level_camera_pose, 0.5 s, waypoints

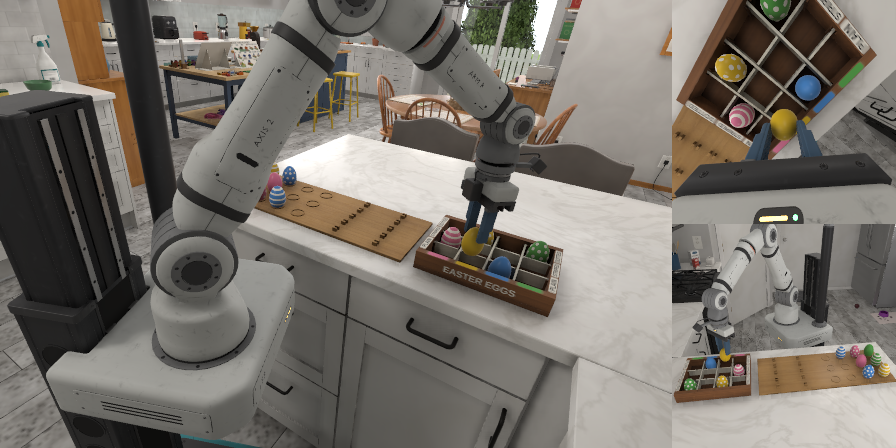R 309 369 666, 0 100 0, 23 0 -97, 35. Base. Camera 475, 3 48 87, 100 -6 0
R577592417500600500523500403035 B500500500

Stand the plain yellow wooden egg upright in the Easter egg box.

R578595416500600500523500403034
